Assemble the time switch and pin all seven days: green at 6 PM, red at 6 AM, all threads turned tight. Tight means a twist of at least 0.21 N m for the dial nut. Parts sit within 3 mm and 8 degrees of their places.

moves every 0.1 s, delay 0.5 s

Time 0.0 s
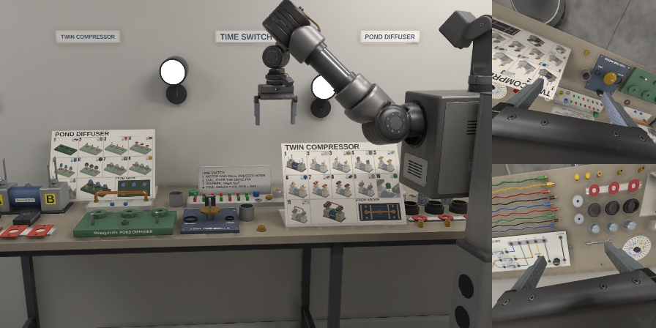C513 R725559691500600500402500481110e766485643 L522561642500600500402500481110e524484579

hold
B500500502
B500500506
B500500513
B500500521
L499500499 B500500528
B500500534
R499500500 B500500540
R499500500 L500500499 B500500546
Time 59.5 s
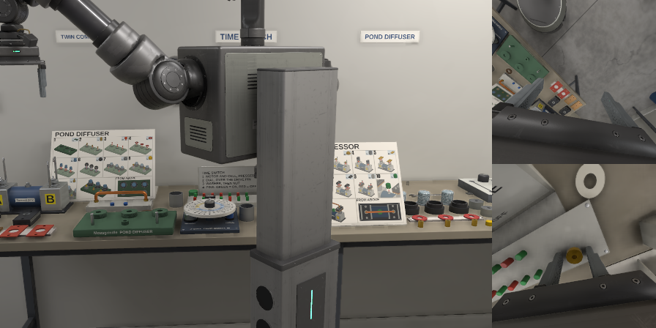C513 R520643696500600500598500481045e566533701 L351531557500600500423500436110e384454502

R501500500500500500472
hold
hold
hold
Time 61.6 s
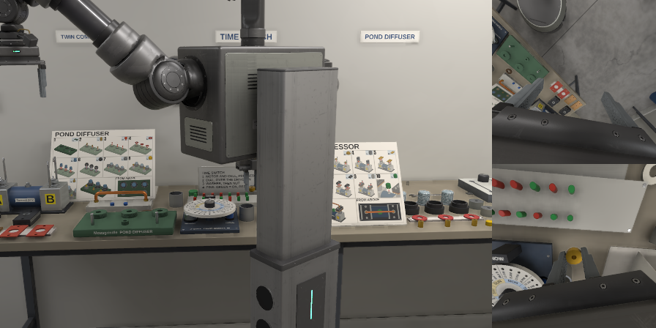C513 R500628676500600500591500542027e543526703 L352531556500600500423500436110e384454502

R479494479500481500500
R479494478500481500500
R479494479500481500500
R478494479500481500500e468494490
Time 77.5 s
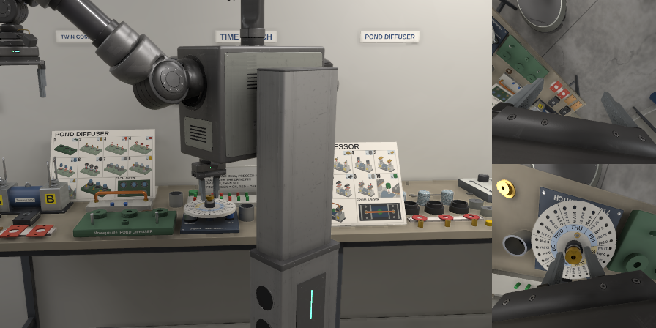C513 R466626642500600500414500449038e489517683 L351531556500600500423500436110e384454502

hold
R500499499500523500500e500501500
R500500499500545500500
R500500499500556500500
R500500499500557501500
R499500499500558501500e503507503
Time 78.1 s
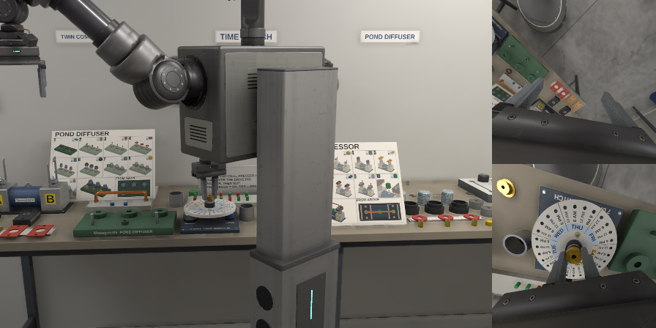C513 R466626642500600500414500449027e489517683 L352531556500600500423500436110e384454502

R499500499500557500500
R499500499500557500500
R499500499500558501500
R499500499500558501500e504506503
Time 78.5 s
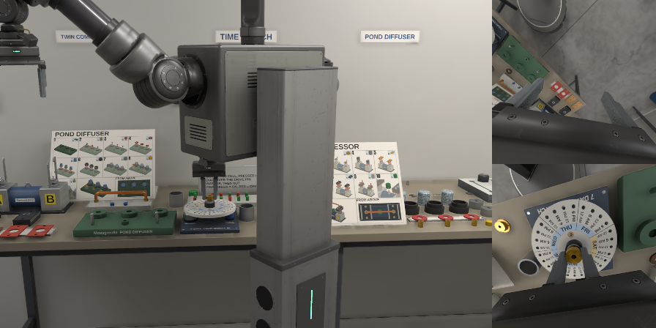C513 R466626642500600500401500515027e491519684 L352531557500600500423500436110e384454502

R499500499500557500500
R498500499500558500500
R498500500501557500500
R498500500501558500500
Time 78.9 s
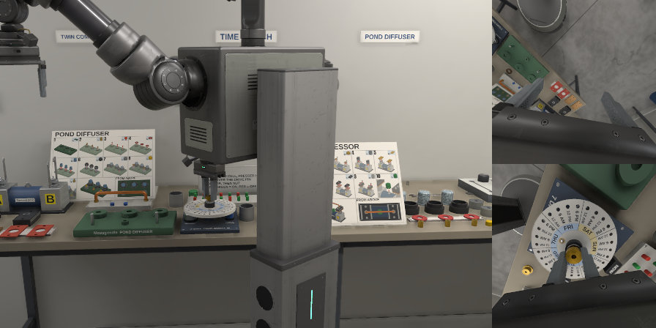C513 R466626642500600500434500575027e492521685 L352531556500600500423500436110e384455503

R498500500500557500500e502507500
R498500500501558500500
R499500500501558500500
R499500501500557500500
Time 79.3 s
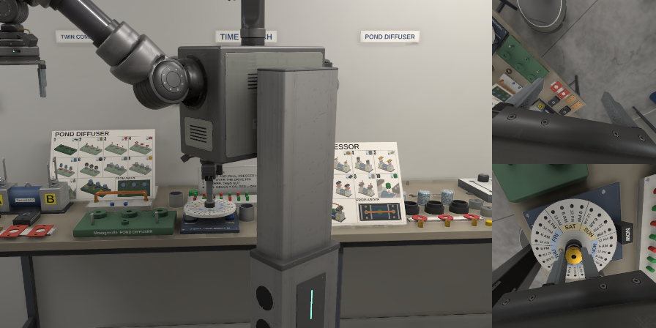C513 R466626642500600500508500600027e493524686 L352531556500600500423500436110e384454502

R499500501501558500500e502506501
R499500501501558500500
R499500501500557500500
R499500501500557500500e501503500
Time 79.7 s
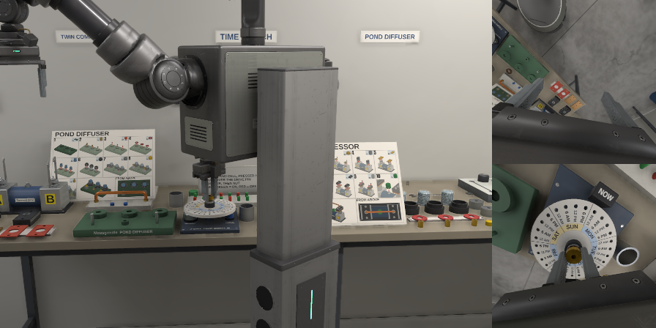C513 R466626642500600500577500564027e495527686 L352531556500600500423500436110e384454502

R500500501501557500500e495492498
R500500501500557500500
R500500501500557500500
R500500500500557500500e502504501
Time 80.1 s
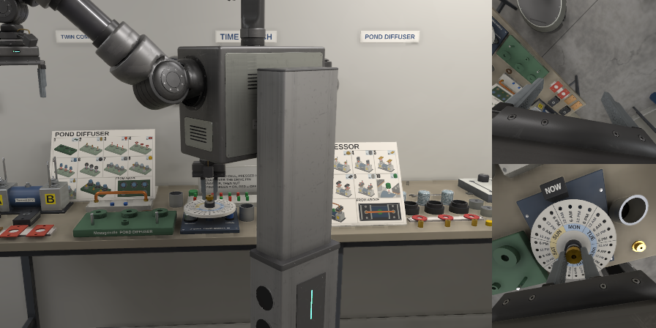C513 R466626642500600499598500479027e497532687 L352531556500600500423500436110e384454502

R500500500500557500500
R500500500500557500500e498497499
R500500500500553500511e497493499
R500500500500535500500
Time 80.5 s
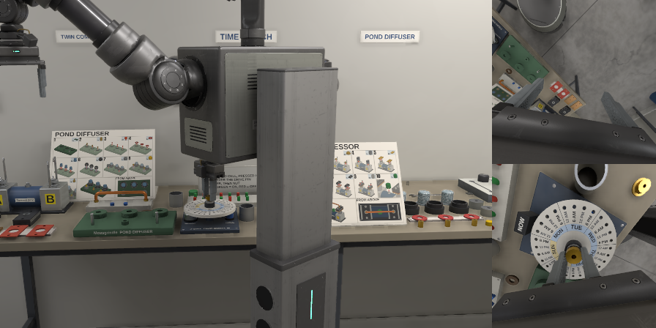C513 R466626642500600500561500421027e496530687 L351531556500600500423500436110e384454502

hold
hold
R501499500
hold
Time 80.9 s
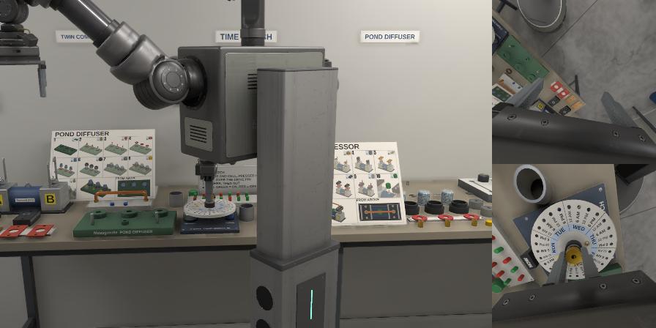C513 R466626642500600500486500401027e496532687 L352531556500600500423500436110e384454502

hold
hold
R500500500500478500500
R500500500500456500500
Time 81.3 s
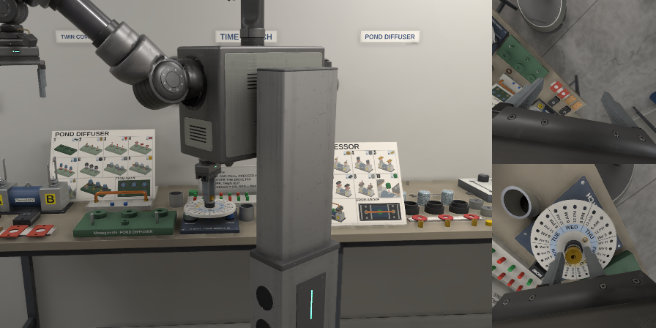C513 R466626642500600500466500406038e496530687 L351531556500600500423500436110e384454502

R500500500500445500500
R500500500500444500500e496492498
R500500500500443500500
R500500500500444500500
R501500501500443500500
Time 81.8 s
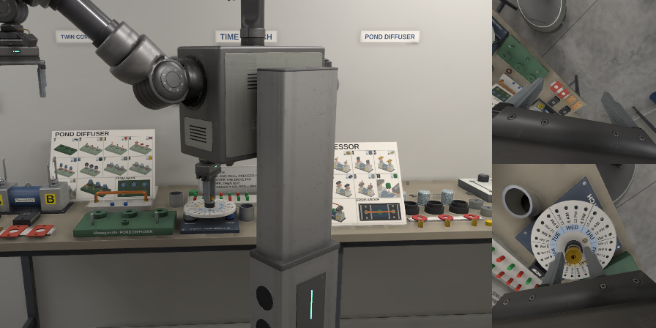C513 R466626642500600500476500403038e496530687 L351531556500600500423500436110e384454502

R500500500500444500500e494491496
R500500500500443500500
R500500500500444500500
R501499500500443500500
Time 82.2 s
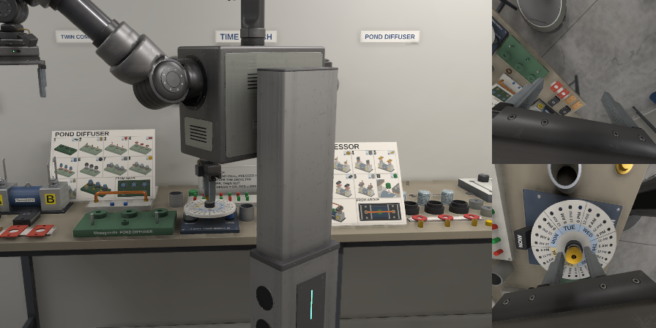C513 R466626642500600500552500414038e495527687 L351531556500600500423500436110e384454502

R501500500500443500500e495491496 Le500499500
R500500500500443500500
R500500500500443500500
R500500500500443500500
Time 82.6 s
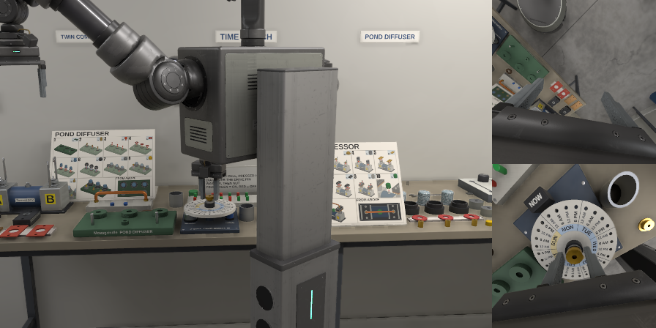C513 R466626642500600500597500477038e493524686 L352531556500600500423500436110e384455503

R500499500500443500500e496491497
R500499500500444500500
R500500500500444500500
R500500500500444500500e502502502
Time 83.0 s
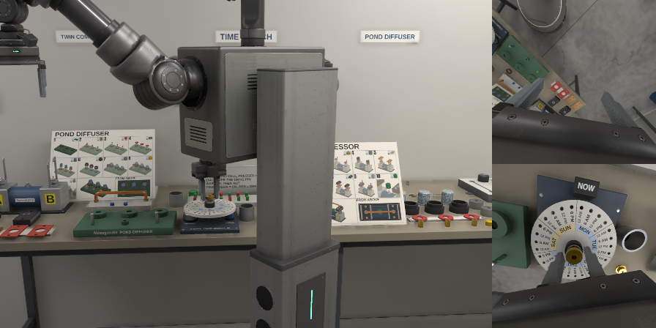C513 R466626642500600500584500554038e491521684 L351531556500600500423500436110e384454503

R500500500500444500500
R501500500500444500500
R501501500500443500500
R500500500499443500500e501502501
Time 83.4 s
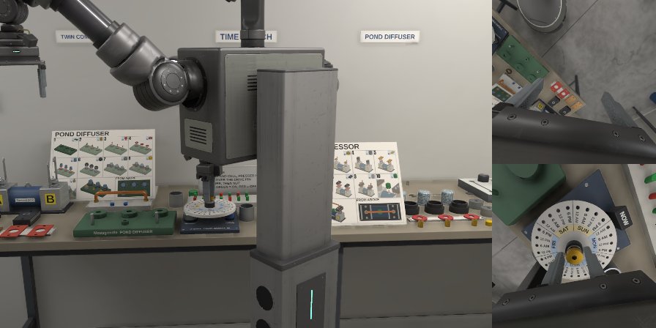C513 R466626642500600500520500598038e490518683 L352531556500600500423500436110e385455503

R500499500500444500500
R500499501500444500500
R500500500500443500500
R500500500500443500500
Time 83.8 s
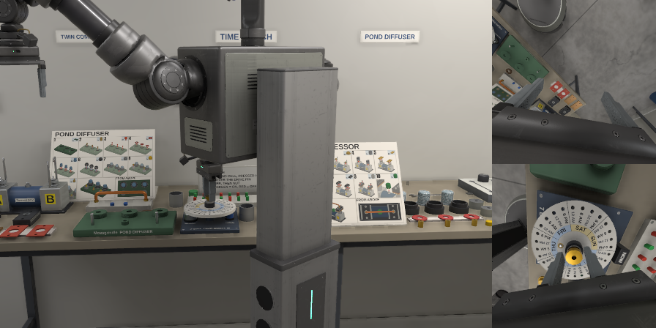C513 R466626642500600501444500583038e489518683 L351531556500600500423500436110e384454503

R500500500500447500500
R500500500500466500500
hold
hold
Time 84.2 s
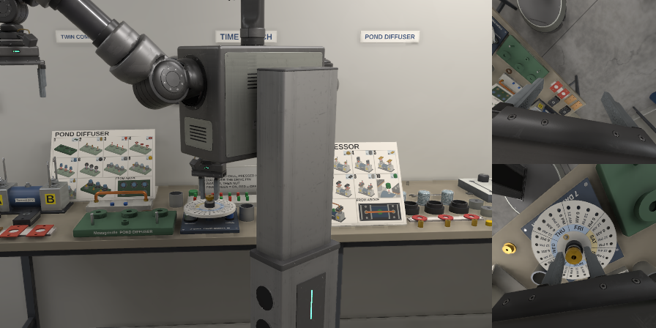C513 R466626642500600500402500518038e489517683 L351531556500600500423500436110e384454502

R501500500500500500462
hold
hold
hold
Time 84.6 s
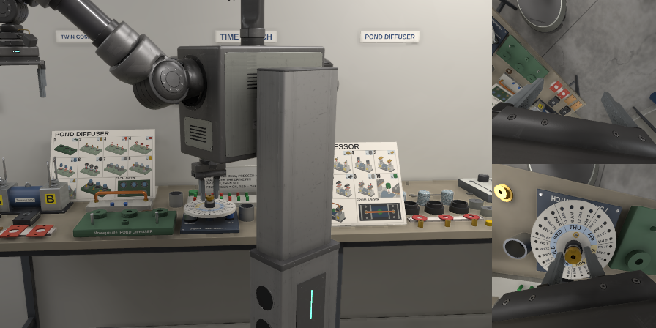C513 R465626642500600500413500451038e488515682 L351531556500600500423500436110e384454502

hold
hold
R499500500500522500500
R499500500500544500500
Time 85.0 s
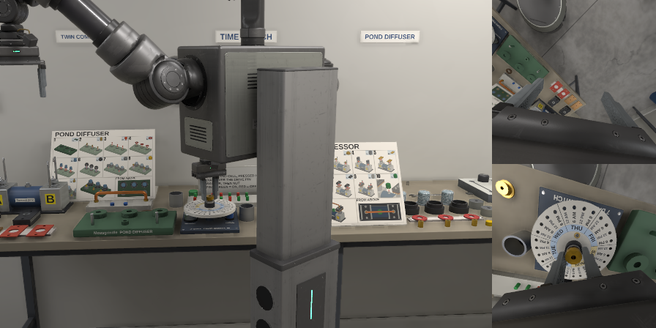C513 R466626642500600500414500449027e488515682 L352531556500600500423500436110e384454502

R499500500500556500500e503506503 Le501500500
R499500500500557500500
R499500500500557500500
R499500500500556500500
R499500500500557500500e503506503
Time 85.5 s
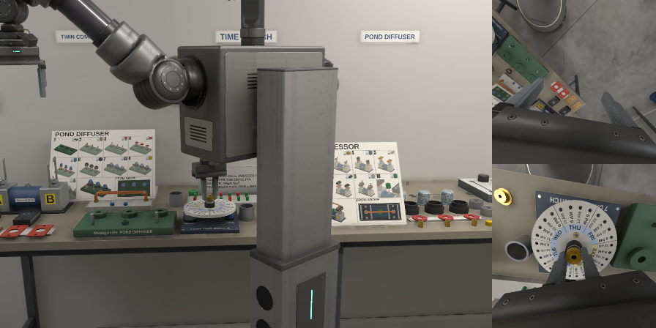C513 R466626642500600500403500476027e489517682 L352531556500600500423500436110e384454502

R499500500500557500500
R499500500500557500500
R499500500500557500500
R499500500500556500500
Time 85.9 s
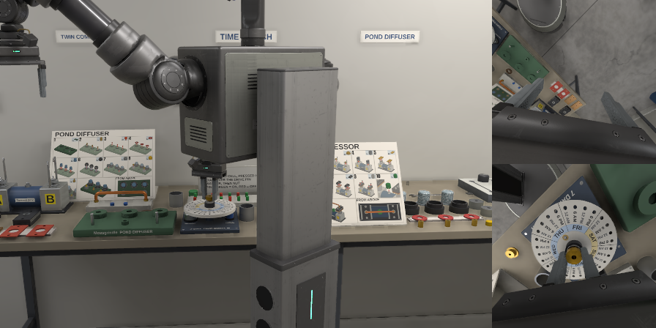C513 R466626642500600500415500552027e491520684 L352531556500600500423500436110e384454503

R499500500500556500500e503506502
R499500500500557500500
R499500500500557500500
R499500500500557500500
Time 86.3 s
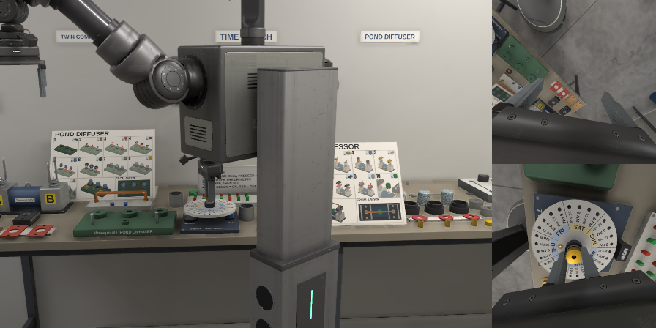C513 R466626642500600500469500595027e492522685 L352531556500600500423500436110e384454502

R499500500500557500500e502507500
R499500500500556500500
R499500500500556500500
R499500500501557500500
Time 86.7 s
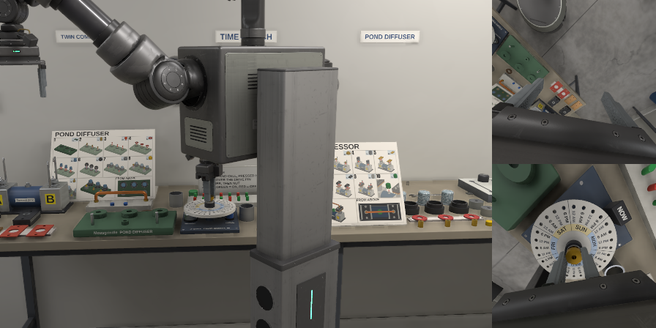C513 R466626642500600500546500589027e493525686 L352531556500600500423500436110e384454503

R499500500501557500500e501506500
R499500500500557500500
R499500500500557500500
R499500500500556500500e498497499
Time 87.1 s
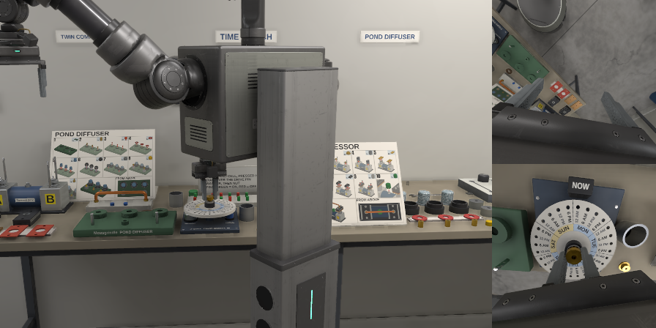C513 R466626642500600499596500529027e495528687 L352531556500600500423500436110e384454503

R499500500500557500500e496491499
R499500500500557500500
R499500500500556500500
R499500500500556500500
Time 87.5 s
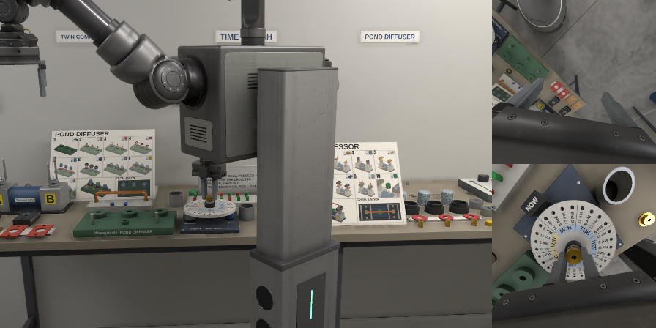C513 R466626642500600500588500452027e496531687 L352531556500600500423500436110e384454503

R499500500500553500511e501504500
R499500500500535500500
hold
hold
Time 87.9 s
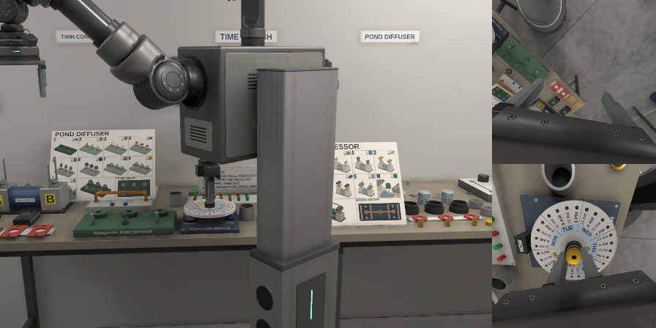C513 R466626642500600500527500404027e496531687 L352531556500600500423500436110e384454503

R501500500500500500500
hold
hold
hold
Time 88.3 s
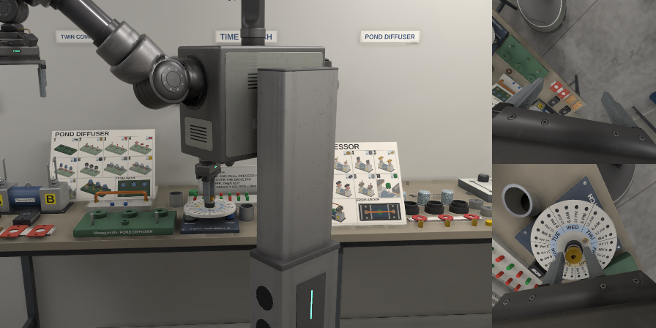C513 R466626642500600500467500406038e497533687 L352531556500600500423500436110e384454503

hold
R500500500500478500500
R500500500500455500500
R500500500500444500500
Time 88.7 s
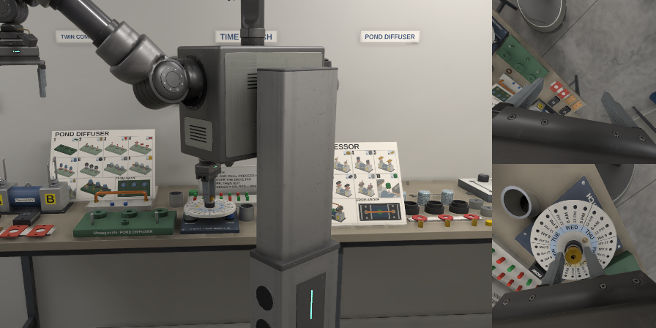C513 R466626642500600500466500406038e497533687 L352531556500600500423500436110e384454502

R500499500500444500500e496490499
R500499500500443500500
R500500500500443500500
R500500499500443500500
R501500500500444500500
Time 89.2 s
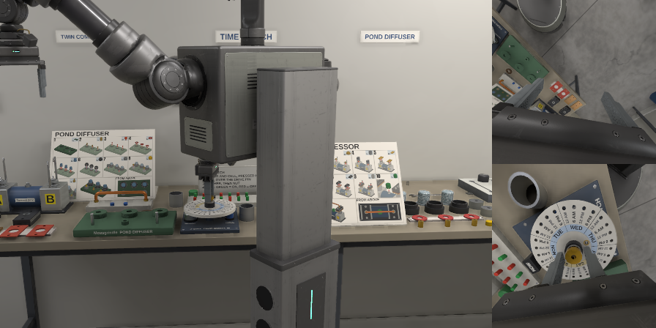C513 R466627642500600500495500400038e497532687 L351531556500600500423500436110e384454503

R501500500500444500500e496492498
R500500500500443500500
R500500501500443500500
R500500500500443500500e495491497
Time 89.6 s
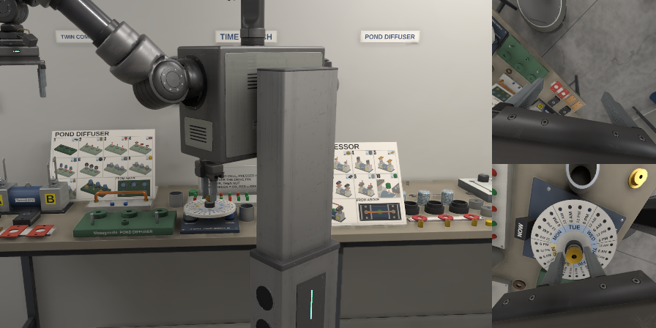C513 R466626642500600500568500427038e495529687 L351531556500600500423500436110e384454503

R500500500500443500500
R500499500500444500500
R501499500500444500500
R500500500500443500500e495490497
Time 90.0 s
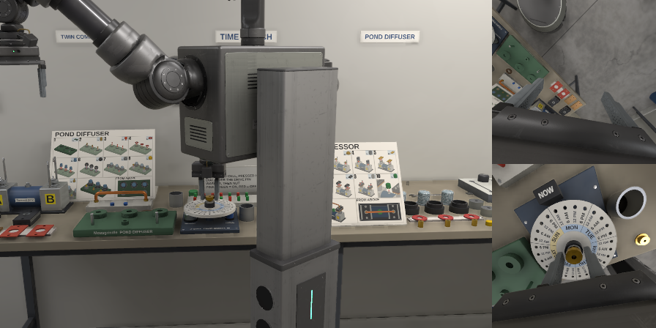C513 R466626642500600500600500498038e494526686 L352531556500600500423500436110e384454503

R500500500500443500500
R500500500500443500500
R500500500500443500500
R500500500500443500500e496491497
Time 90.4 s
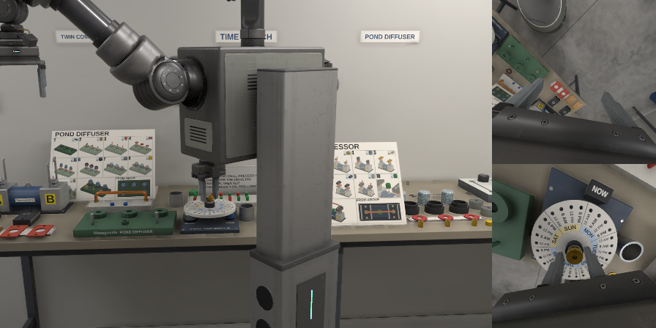C513 R466626642500600500564500577038e492523685 L351531556500600500423500436110e384454503

R500500500500444500500
R500500500500443500500e501500501
R500499500500443500500
R501500500500444500500
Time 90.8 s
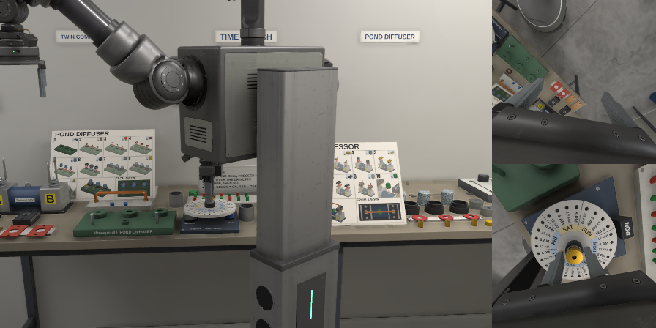C513 R466627642500600500490500599038e490519683 L351531556500600500423500436110e384454503

R500500500500444499500e498499499
R500500500500443499500e503505502 Le500500500
R500500500500444500500
R501501500500447500500
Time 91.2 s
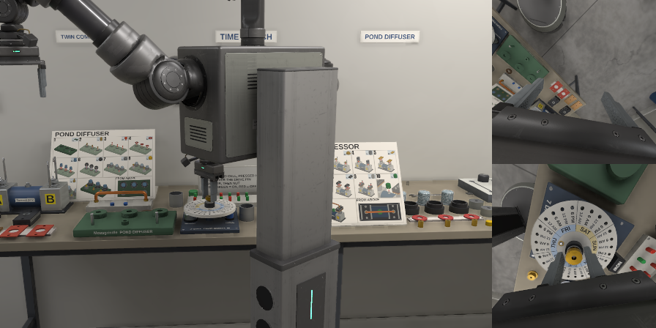C513 R466626642500600500428499569038e489518683 L351531556500600500423500436110e384454503

R500498501500465500500
hold
R500500500
R500500500500500500462
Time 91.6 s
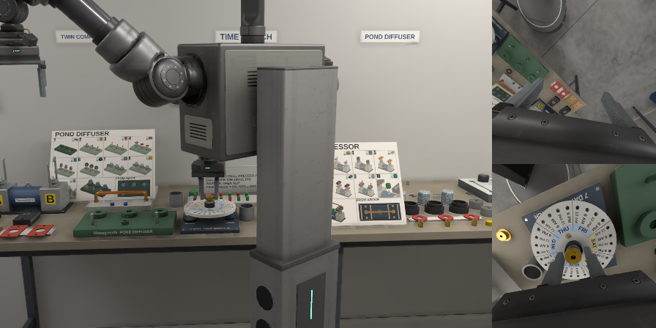C513 R465626642500600500400500497038e489518683 L351531556500600500423500436110e384453502

hold
R500500500
hold
hold
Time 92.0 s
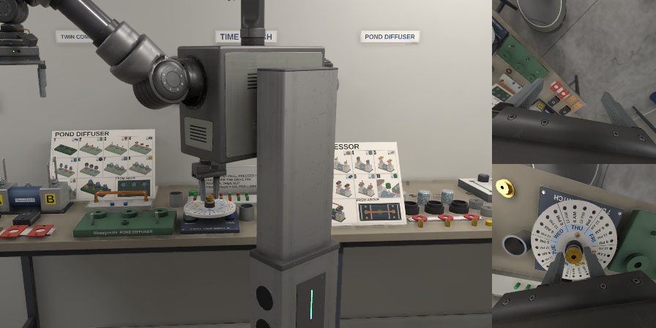C513 R466626642500600500414500449038e489518683 L352531556500600500423500436110e384454503

hold
R500500500500522500500
R500500500500543500500
R500500500500554500500
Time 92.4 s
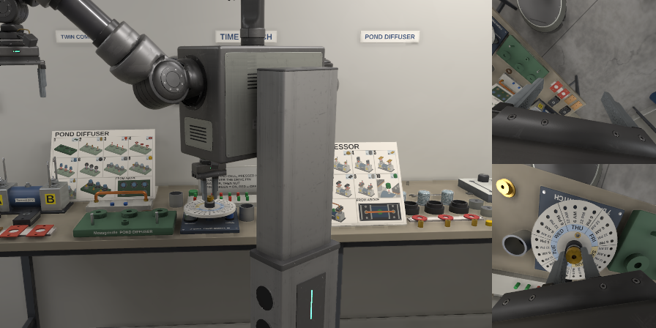C513 R466626642500600500414500449027e489518683 L352531556500600500423500436110e384454503

R499500499500555500500e503507503
R499500499500555500500
R499500499500555500500
R499500499500555500500e503507502
R499500500500555500500
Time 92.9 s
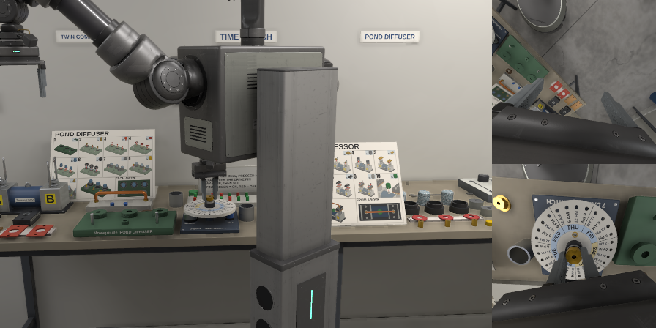C513 R466626642500600500403500475027e490519684 L351531556500600500423500436110e384454503

R499500500500555500500
R499500500500555500500
R499500500500555500500e502507500
R499500500500555500500
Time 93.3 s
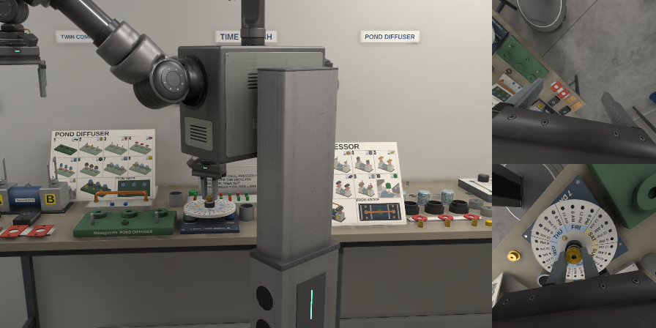C513 R466626642500600500413500549027e492522685 L352531556500600500423500436110e384454503

R499500500500555500500
R499500500501555500500
R499500500501556500500e501506500
R499500500500555500500
